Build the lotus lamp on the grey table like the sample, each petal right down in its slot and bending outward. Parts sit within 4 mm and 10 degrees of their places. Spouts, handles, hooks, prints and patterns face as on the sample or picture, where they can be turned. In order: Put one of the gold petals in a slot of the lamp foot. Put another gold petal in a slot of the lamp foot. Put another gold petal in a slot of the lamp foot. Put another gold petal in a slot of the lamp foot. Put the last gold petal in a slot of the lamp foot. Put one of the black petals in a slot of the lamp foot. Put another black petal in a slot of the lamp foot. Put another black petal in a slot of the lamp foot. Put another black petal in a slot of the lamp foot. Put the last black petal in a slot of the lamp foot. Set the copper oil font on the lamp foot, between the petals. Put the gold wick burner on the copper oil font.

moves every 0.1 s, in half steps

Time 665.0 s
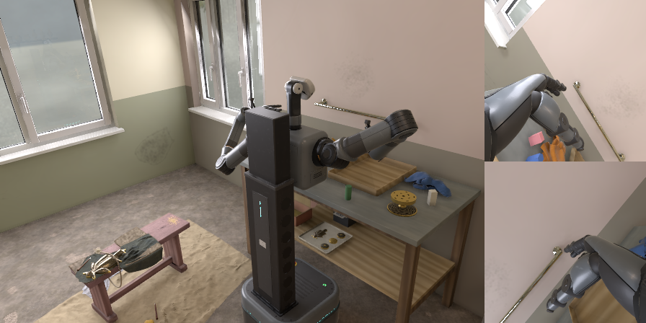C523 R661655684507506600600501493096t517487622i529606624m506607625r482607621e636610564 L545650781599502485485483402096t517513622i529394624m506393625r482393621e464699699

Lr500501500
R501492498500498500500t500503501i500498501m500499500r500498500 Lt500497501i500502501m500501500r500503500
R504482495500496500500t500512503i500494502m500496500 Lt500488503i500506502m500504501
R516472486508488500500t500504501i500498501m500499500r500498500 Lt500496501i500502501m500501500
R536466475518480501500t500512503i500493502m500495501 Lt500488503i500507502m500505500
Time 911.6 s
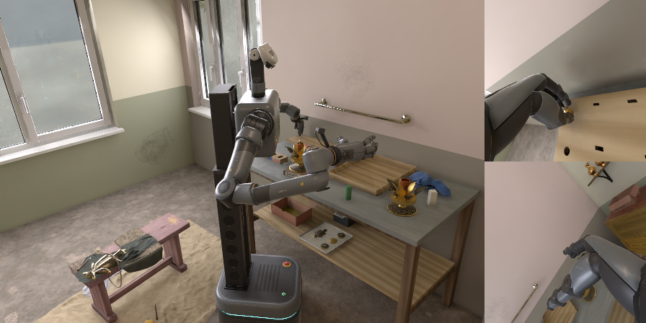C523 R592615549538507592592501462096t517490623i528600625m506605625r482604621e478656542 L589716858503600507464508407013t517467624i525438625m506439625r487460567e518641773

Lt500494500i499506500m500506500
Lt500497500m500505500
Lt500497499i500501499m500501499
Lt501493497i500502498m500502498r500500499
Lt501488496i500503498m500504497r500500497
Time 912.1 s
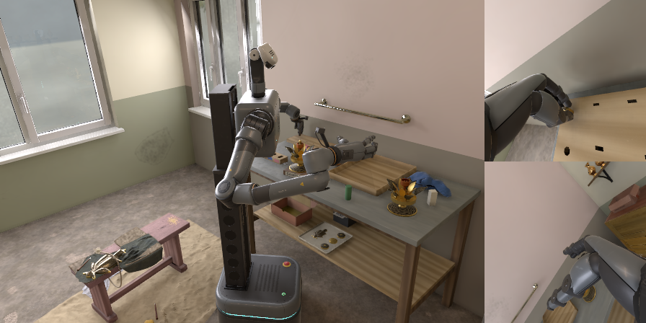C523 R592615549538507592592501462096t517490623i528600625m506605625r482604621e478656542 L589716858503600507464508407007t517465624i525441624m506441625r487460567e518641773

Li500505498
Lm500505498r500500497
Lr500500497
Lr500500497
Lr500500497
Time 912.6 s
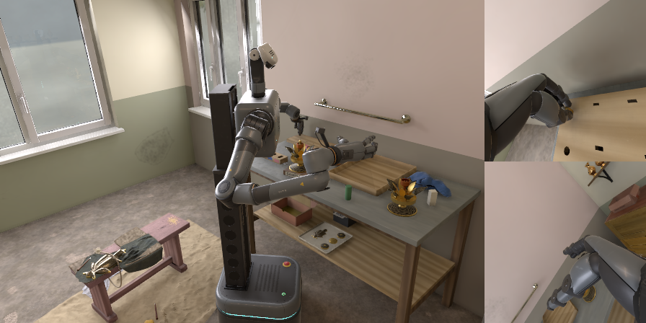C523 R592615549538507592592501462096t517490623i528600625m506605625r482604621e478656542 L589716858503600507464508407005t517463623i525442624m506442625r487460562e518641773

hold
Lr500499497
L500494500
L500488500
L501476498501502498500r500499498
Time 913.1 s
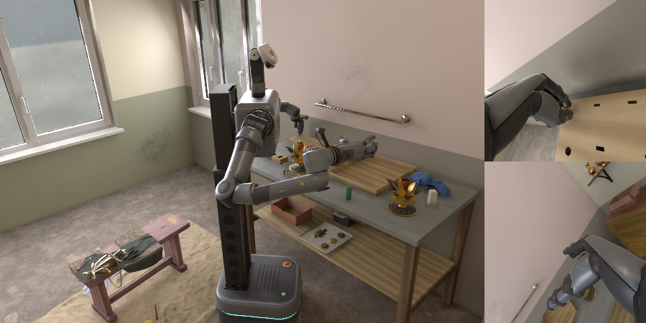C523 R592615549538507592592501462096t517490623i528600625m506605625r482604621e478656542 L589714858503600507464508407005t517463623i525442624m506442625r487459558e517640773

L505464491
L516454473500506500500
L528454452500510500500e474474505
L542462429500514500500e473478501
L554470409500518500500e481478503
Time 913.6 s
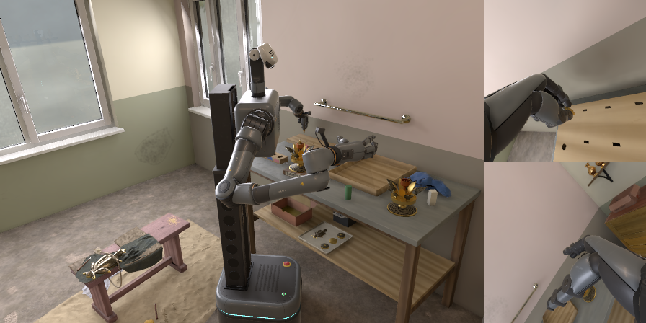C523 R592615549538507592592501462096t517490623i528600625m506605625r482604621e478656542 L597704845504600508455509411005t517463623i525442624m506442625r487458556e511634774

L562476397498522499500e487480503
L563480393498522501500e497484503
L563478391498522501500e505490504
L563480391498522499500
L565478391500522500500
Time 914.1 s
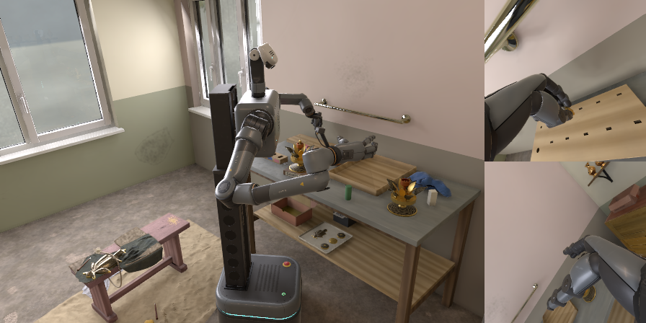C523 R592615549538507592592501462096t517490623i528600625m506605625r482604621e478656542 L614698816505600507438508422005t517463623i525442624m506442625r487458556e510630775

L565480391500522500500
L565480393498522499500
L565480393498522499500e540498505
L563478391498524501500e546496505
L563480393498524499500e555496503
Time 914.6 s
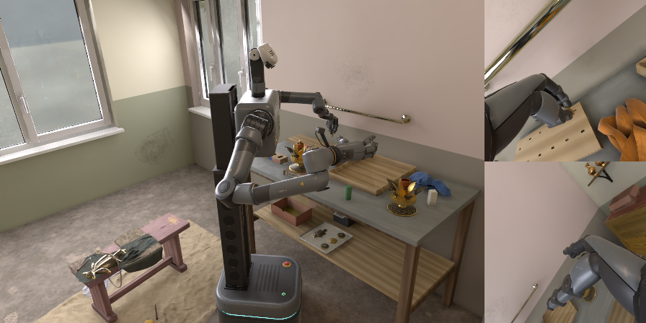C523 R592615549538507592592501462096t517490623i528600625m506605625r482604621e478656542 L631693786506600505423508437005t517463623i525442624m506442625r487458556e520628777

L565480391500522500500e558498501
L563480391500522500500
L565478391498522499500
L564480389498522499500
L562480388500524500500e571522484
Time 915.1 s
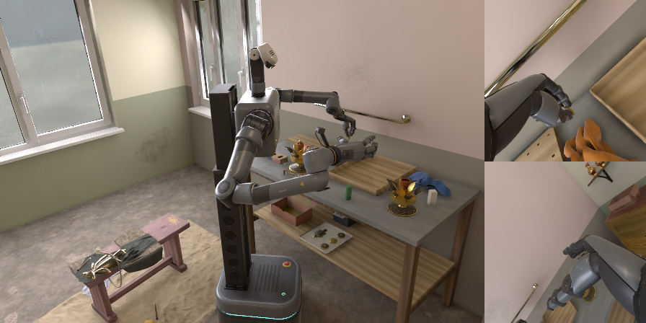C523 R592615549538507592592501462096t517490623i528600625m506605625r482604621e478656542 L649688757507600504412508454005t517463623i525442624m506442625r487458556e538628776

L558480387500524500500e568536477
L546480384498522499500e563538474
L535482379498522499500e559532473
L524484376498524499500e556532470
L514486375499524498500e553532465
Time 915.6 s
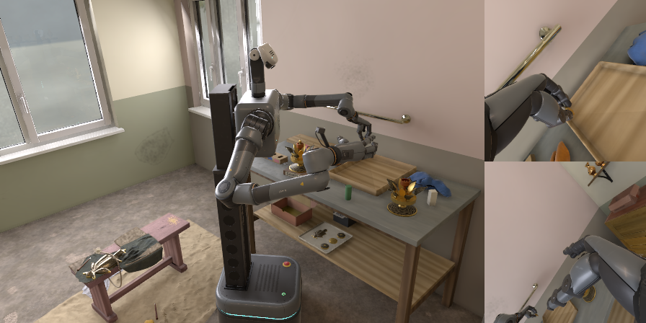C523 R592615549538507592592501462096t517490623i528600625m506605625r482604621e478656542 L659683725507600502404507473005t517463623i525442624m506442625r487458556e556637769

L510486374501522498500e552532462
L508486372500522500500e558530456
L508488372500522500500e559528450
L510488372500522500500e559526444
L510488374498522499500e558522439
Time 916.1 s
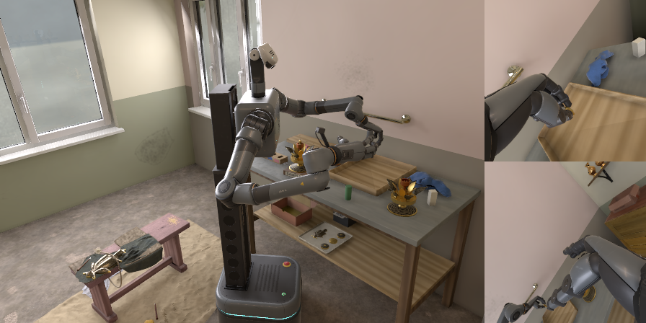C523 R592615549538507592592501462096t517490623i528600625m506605625r482604621e478656542 L662680690507600501400507493005t517463623i525442624m506442625r487458556e572645756

L507488375498524499500e555518434
L507488375500524500500e555514430
L508488372500522500500e554508424
L508488372498522499500e551504419
L508488374498522499500
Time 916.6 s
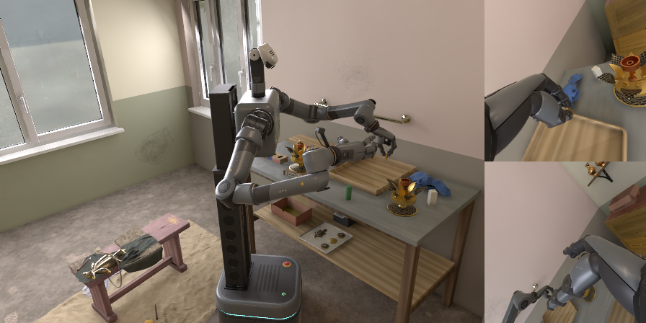C523 R592615549538507592592501462096t517490623i528600625m506605625r482604621e478656542 L664677656507600499401507515005t517463623i525442624m506442625r487458556e587648736

L507488375501522498500e548476422
L509488376501522498500e547466420
L510488374498522499500i500504499m500506497r500499500e542460416
L509492376498522499500
L506500394498520499500
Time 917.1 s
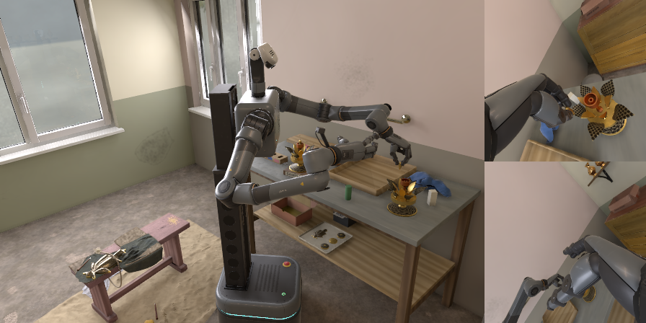C523 R592615549538507592592501461096t517490623i528600625m506605625r482604621e478656542 L667675622506600498406507535005t517463623i525441624m506442624r486457556e598640713

L505512414498516499500e514476433
L505522443498510499500e508482455
L504526470
L501524488498502499500
L501516498
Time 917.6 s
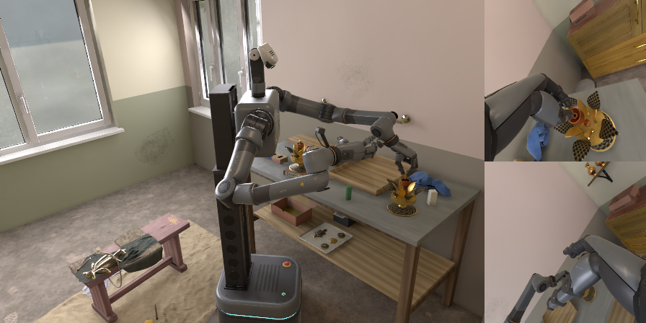C523 R592615549538507592592501462096t517490623i528600625m506605625r482604621e478656542 L668680611506600498409507541005t517463623i525441624m506442624r486457556e600637701

L499508502
hold
hold
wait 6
L498500501501500498500
L498502501501500496500
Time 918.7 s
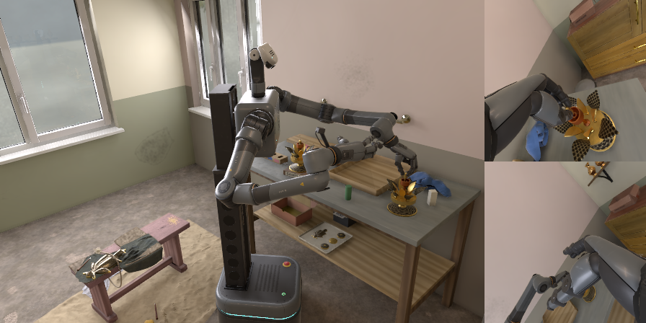C523 R592615549538507592592501462096t517490623i528600625m506605625r482604621e478656542 L668681611507600497409508541005t517463623i525441624m506442624r486457556e600638701

L499506502
L504506501
L506508502
L504508501
L500510500
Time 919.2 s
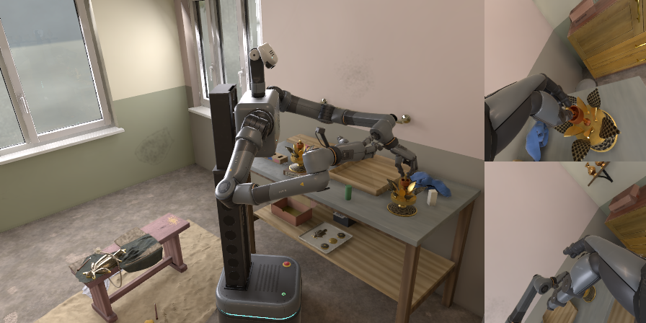C523 R592615549538507592592501462096t517490623i528600625m506605625r482604621e478656542 L668683612508600498409508541005t517463623i525441624m506442624r486457556e600638701

L498510499
L498510499
L500508500
L500510500
L500508500e502496501
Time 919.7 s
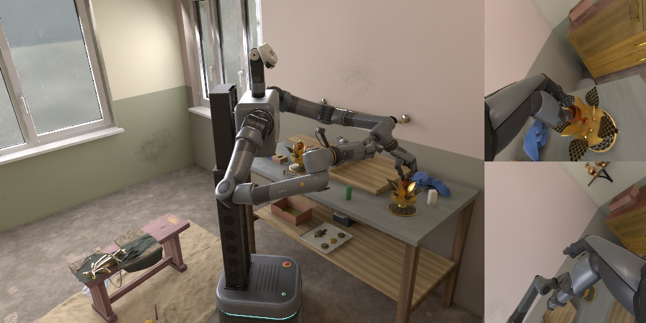C523 R592615549538507592592501462096t517490623i528600625m506605625r482604621e478656542 L668686611508600498409508541005t517463623i525441624m506442624r486457556e599639701

hold
hold
hold
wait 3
Lt500495499i500502500m500503499
Lt499500500i500501500m500501500
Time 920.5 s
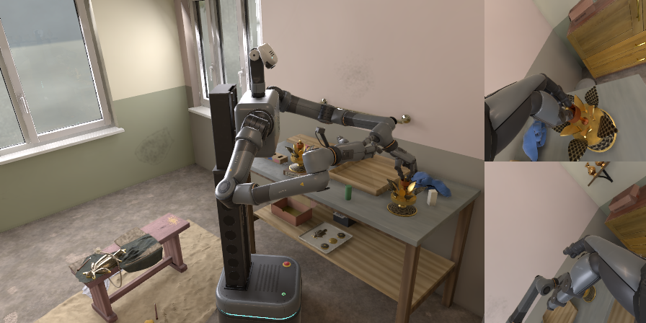C523 R592615549538507592592501462096t517490623i528600625m506605625r482604621e478656542 L668686611508600498409508541006t517464624i525441625m506442624r486457556e600639701

Lt500501500i500499500m500499500
Lt500502500i500498500m500498500
L500500500t500502500i500497500m500497500
Lt500503500i500497500m500497500
Lt500509500i501492500m500492500r500501504
Lr500503506
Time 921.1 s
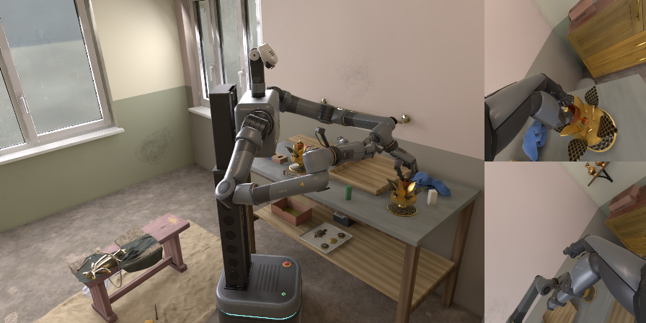C523 R592615549538507592592501462096t517490623i528600625m506605625r482604621e478656542 L668686611508600498409508541016t517469624i525436625m506437625r486457557e600639701

Lr500503507
Lr500501505
Lr500500504
Lr500500503
hold
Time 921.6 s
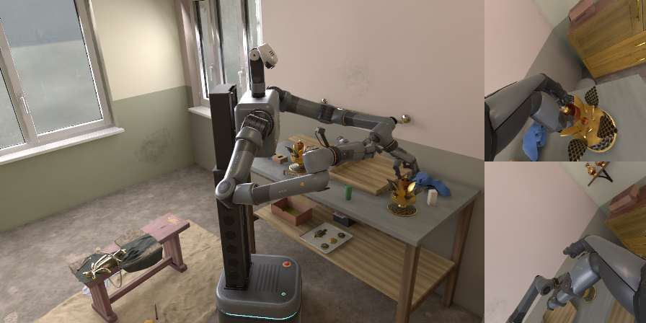C523 R592615549538507592592501462096t517490623i528600625m506605625r482604621e478656542 L668686611508600498409508541027t516475624i525431625m506431625r487460566e600639701

hold
L500498500
L500496500
hold
L499498502
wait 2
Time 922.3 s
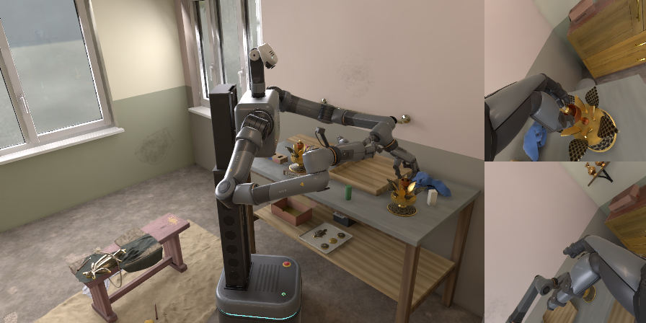C523 R592615549538507592592501462096t517490623i528600625m506605625r482604621e478656542 L668686611508600498409508541027t516475624i525431625m506431625r487460566e600638701

hold
L500496500
L500490500
L500478500
L498468501
L491456502
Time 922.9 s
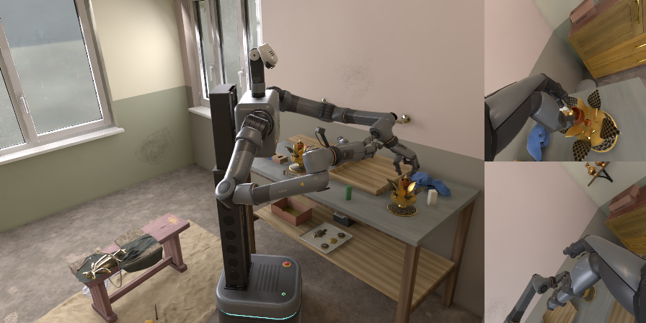C523 R592615549538507592592501462096t517490623i528600625m506605625r482604621e478656542 L668680612508600498409508541027t516475624i525431625m506431625r487460566e600637702

L484446506
L464442511
L446444516
L433452519e499496535
L429458518
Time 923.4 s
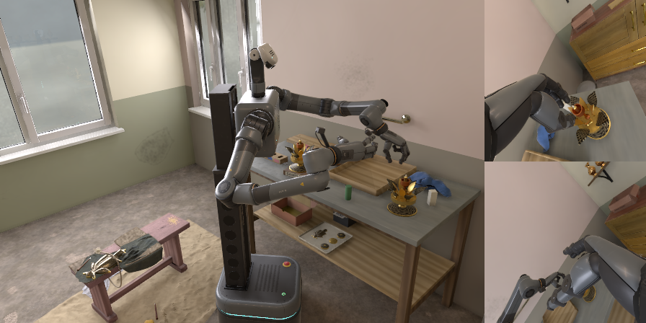C523 R592615549538506592592501462096t517490623i528600625m506605625r482604621e479656542 L657667614509600497409509541027t516475624i525431625m506431625r487460566e601633710

L446472514499500502500
L466482509
L484494504
hold
hold
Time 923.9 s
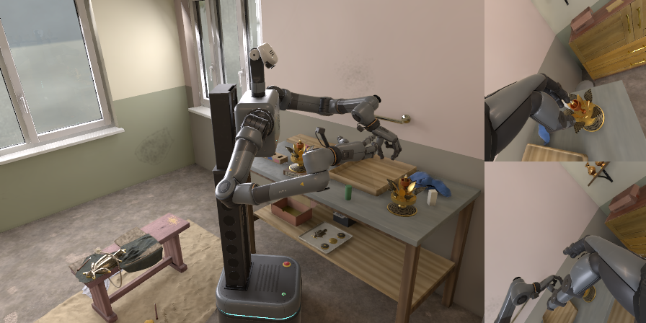C523 R592615549538506592592501462096t517490623i528600625m506605625r482604621e478656542 L649663616508600497409509541027t516475624i525431625m506431625r487460566e601632714

hold
hold
hold
hold
hold
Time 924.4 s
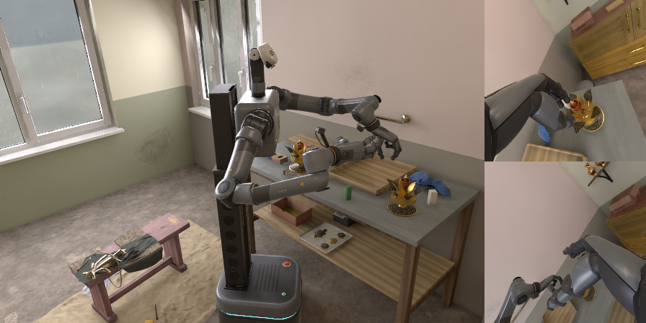C523 R592615549538507592592501462096t517490623i528600625m506605625r482604621e478656542 L649663616508600497409509541027t516475624i525431625m506431625r487460566e601632714

done
